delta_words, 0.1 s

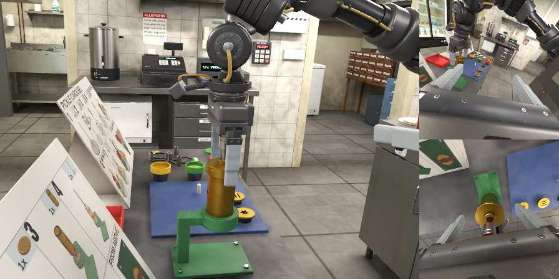R 36 232 611, 0 100 0, -18 0 98, 110. L 267 102 435, -38 15 92, 92 -8 39, 110. Camera 431, 2 29 96, 100 -5 0

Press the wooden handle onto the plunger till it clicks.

R down 14 away 1 tipaway 0 L away 1
